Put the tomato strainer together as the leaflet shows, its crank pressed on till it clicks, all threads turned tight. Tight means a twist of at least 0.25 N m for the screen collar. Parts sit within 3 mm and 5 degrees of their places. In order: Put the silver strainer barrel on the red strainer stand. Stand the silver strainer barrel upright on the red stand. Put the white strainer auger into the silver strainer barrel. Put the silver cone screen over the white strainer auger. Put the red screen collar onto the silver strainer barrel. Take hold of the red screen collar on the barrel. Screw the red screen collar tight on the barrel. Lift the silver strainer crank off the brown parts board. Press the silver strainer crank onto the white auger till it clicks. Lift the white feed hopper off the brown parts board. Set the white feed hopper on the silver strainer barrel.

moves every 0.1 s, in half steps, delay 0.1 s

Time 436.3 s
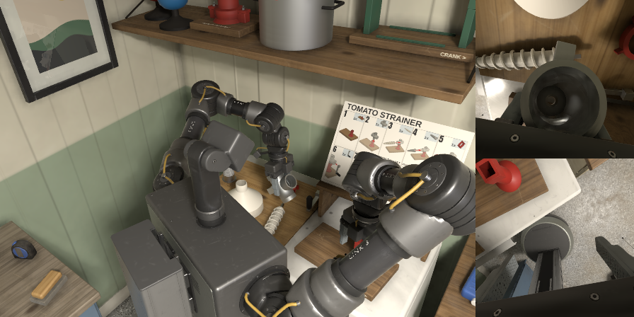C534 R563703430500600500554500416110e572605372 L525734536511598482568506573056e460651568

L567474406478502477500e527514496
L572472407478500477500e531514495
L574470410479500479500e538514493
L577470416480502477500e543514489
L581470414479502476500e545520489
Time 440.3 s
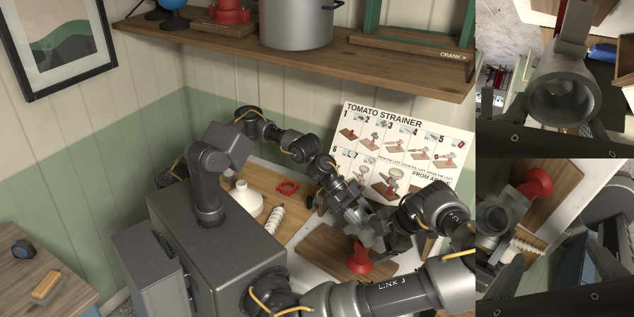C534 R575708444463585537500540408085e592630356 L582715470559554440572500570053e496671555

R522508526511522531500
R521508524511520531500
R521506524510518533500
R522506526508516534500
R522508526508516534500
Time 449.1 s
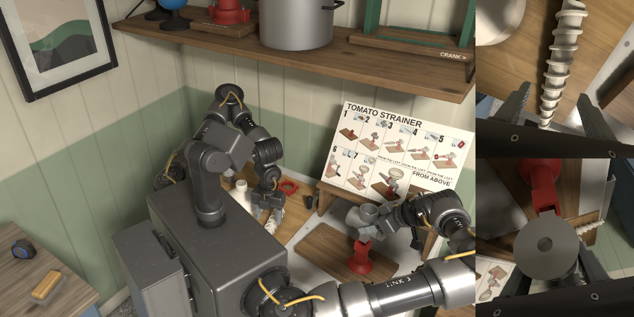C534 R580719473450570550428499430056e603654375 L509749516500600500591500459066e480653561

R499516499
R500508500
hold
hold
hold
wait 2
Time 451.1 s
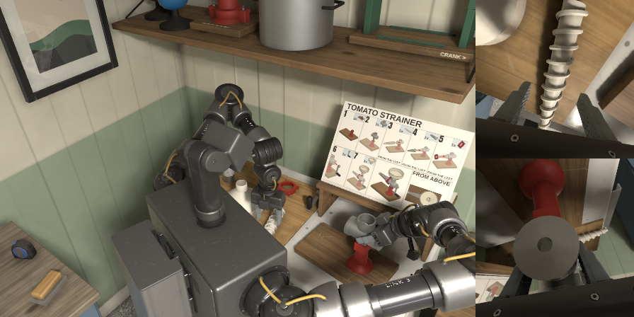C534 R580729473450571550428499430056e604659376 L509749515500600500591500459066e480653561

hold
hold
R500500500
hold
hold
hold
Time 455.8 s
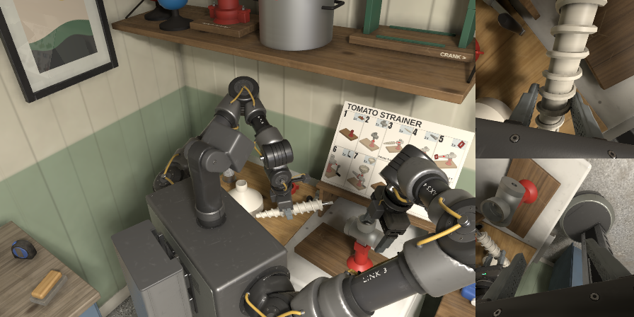C534 R570689434482596519509521403085e579613355 L528741517520596520497522402044e493642549

R473464462490466482500e463468494 L520480500514536500500
R473464462490466482500e470476493 L521480502516536502500
R473464462489466483500e466474494 L521478502516534502500
R475466463489468486500e467474498 L520478500517534503500e509464472
R476468464487470487500e473480498 L518478499517534503500e509460466
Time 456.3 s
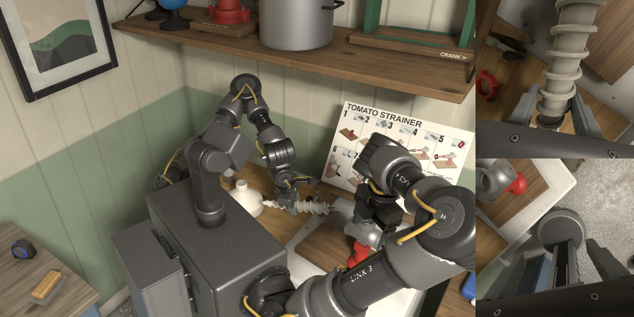C534 R564679424494600507540509409085e569604353 L533736517526593526466534412044e495639546

R482474473490476490500 L520478500517534503500e507470473
R487482482493484493500 L521480499517534503500e506482483
R494492491 L521480499517532503500e509486483
L523482495514528503500e510488482
L527488485510518502500
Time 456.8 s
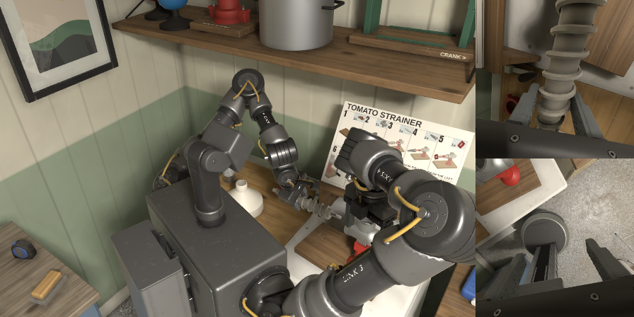C534 R560674419501600501554500416085e563600352 L538731517531590531442544431044e498632539

L527494476504508501500
L517496483
L506496494500502500500
hold
hold
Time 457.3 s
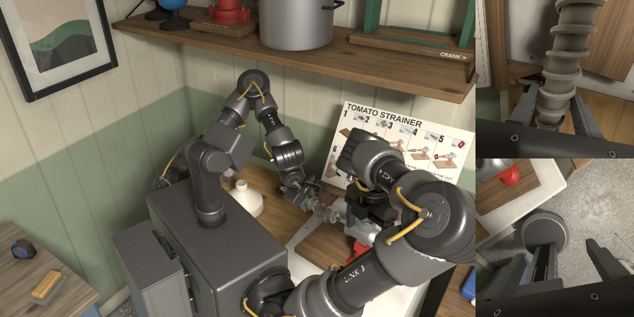C534 R560674418500600500554500416085e563600352 L543730513533589532435546439044e501631535

hold
L500500497
hold
R500500497e493496499
hold
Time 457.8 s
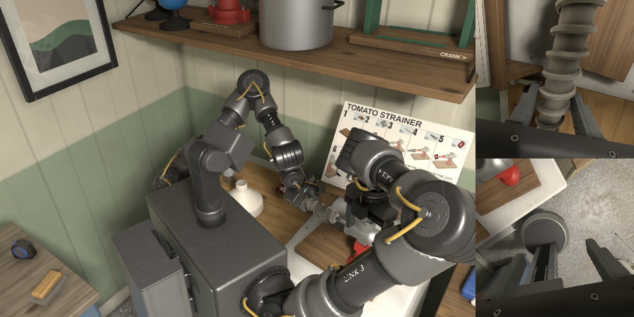C534 R560674418500600501554500416085e563600352 L543730513533589532436546439044e501631535

hold
R500500500500498500500
hold
L509496492
L520496480
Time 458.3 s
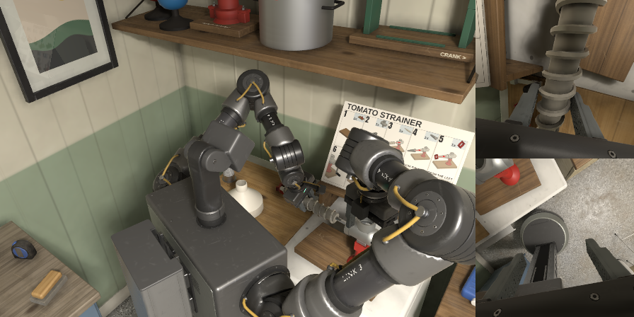C534 R560674418500600500555500416085e562599352 L543730513533589532436545439044e501631535

L531496466
L539496459
L544496454
L547498451
L547498448e536502445
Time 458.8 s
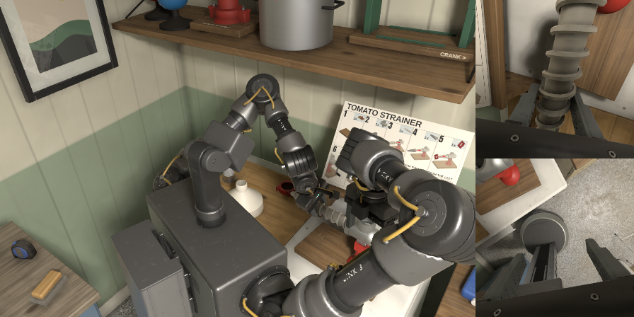C534 R560674418500600500555500416085e562599352 L553729504532589532435545439044e508631527

L546498449e532502447
L540498458e526504455
L529498469
L521498476
L517498480
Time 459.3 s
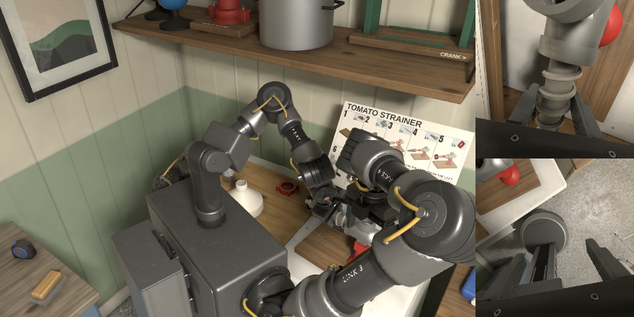C534 R561674418500600500555500416085e562599352 L562729493532589532436545439044e516633515

L511498486
L507498493
hold
hold
hold
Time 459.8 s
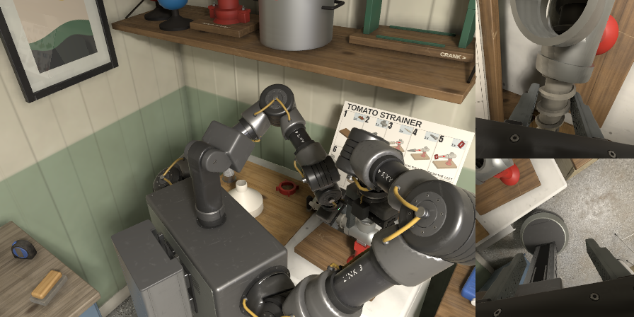C534 R560674418500600500555500416085e562599352 L565729490533589532435546439044e518633512

L506498492
L514498483
L519498479
L517498480
L510498487
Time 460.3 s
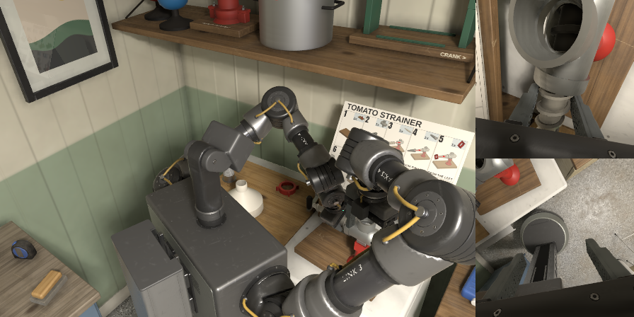C534 R560674418500600500555500416085e562599352 L568729488532589532436545439044e519634509

hold
hold
hold
L503500497499500499522
hold
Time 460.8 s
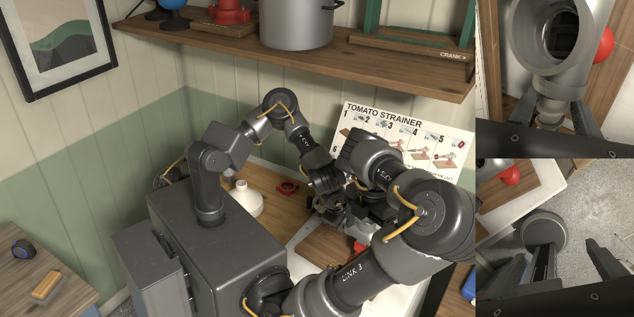C534 R560674419500600500555500416085e562599352 L569729487532589532436546439044e520634507

hold
hold
L500500500500500500500
hold
hold
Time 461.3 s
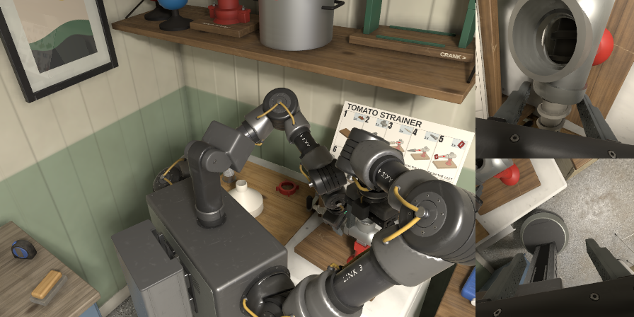C534 R561674418500600500555500416085e562599352 L569729486533589532436546438066e520634507

hold
hold
hold
L493480493
L480458489500500500504e479456487
L463444500497500497500e463442502
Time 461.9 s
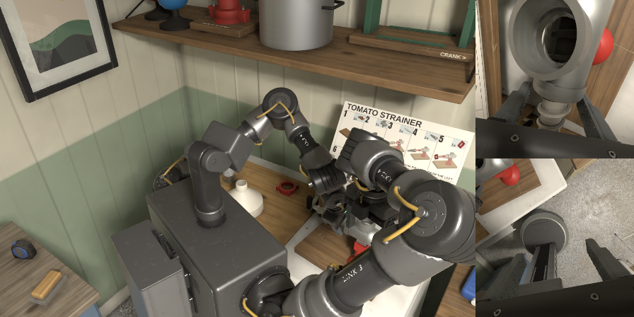C534 R561674418500600500555500416085e562599352 L569728486533589532436545438066e520633507

L449448517496498496500
L440466548492496491500
L436488574489496491500
L431500587487496490500
L431502587487496490500
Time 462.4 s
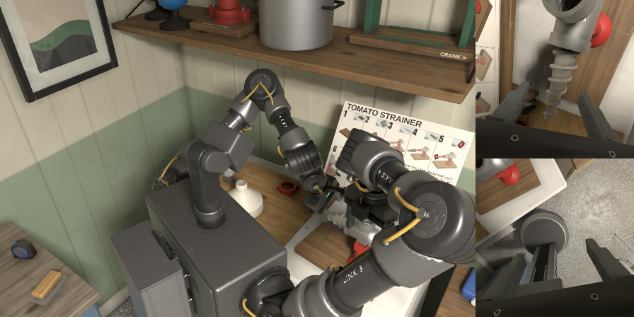C534 R560674418500600501555500416085e563599352 L556718494537589528440546435070e507623519

L429500584487496490500e403510609
L430500580487496490500e393516605
L431498581487496490500e379528605
L431500584486496491500e363542601
L433500586487496493500
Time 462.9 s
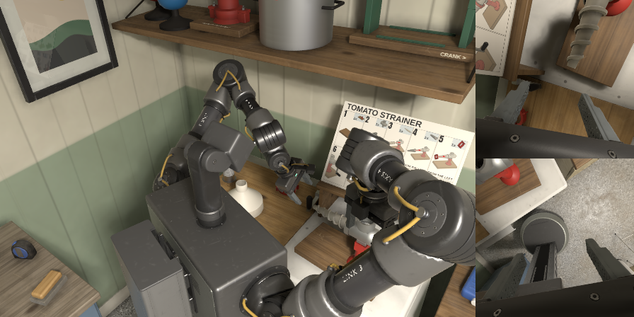C534 R560674418500600501555500416085e562599352 L538718516545587519446543428070e481627548

L431500584489496491500
L431498581487496490500
L431498581487496490500
L433500583486496491500
L431500584486496491500
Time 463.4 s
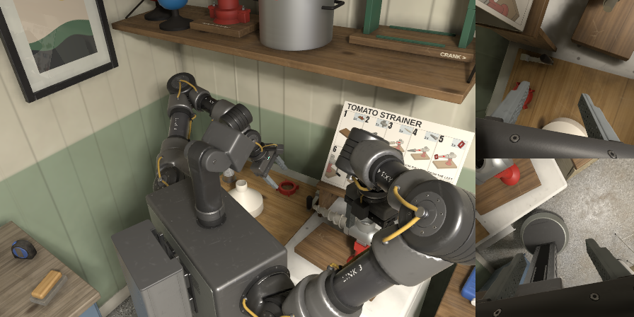C534 R560674418500600500555500416085e562599352 L522718535551585511452539422070e438645568

L433500583486496491500
L431498584487496493500
L433498583487496493500
L433500583487496493500
L433500583486496491500
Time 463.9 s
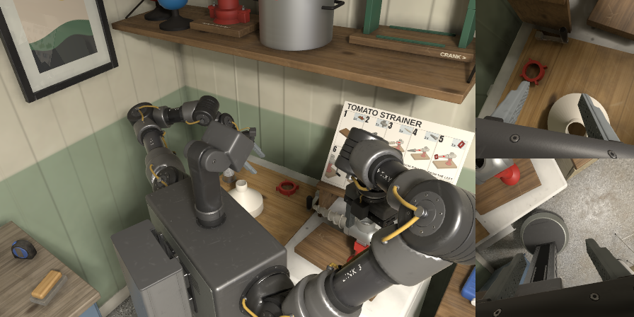C534 R560674418500600500555500416085e562599352 L504717558557582502457532416070e402670565

L433500583485496493500
L433498583486496494500e469538480
L434498581486496494500
L434498581486496494500
L433502583486496494500
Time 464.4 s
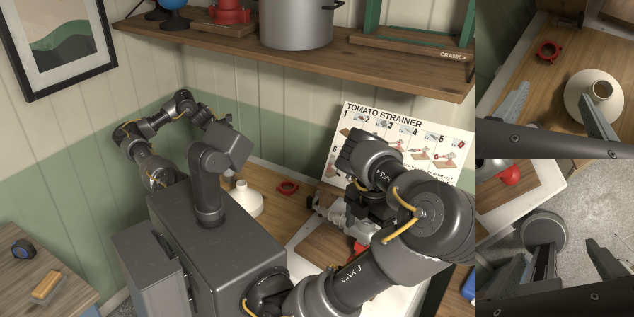C534 R560674418500600500555500416085e562600352 L484717582564576492462522410070e389682558

L433506583486498494500
L436518580484498496500
R500500500 L446540570483496494500
L457564556480496494500
L476584532482498496500
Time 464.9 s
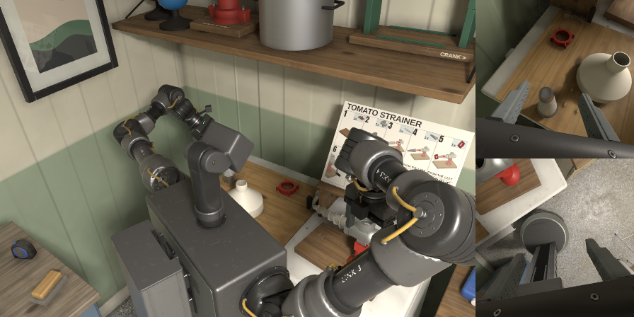C534 R560674418500600500555500416085e562600352 L468720601569571484465512407070e391680559

L491592514486498497500
L499578501490498498500
L500552497493498499500
L501528496
hold
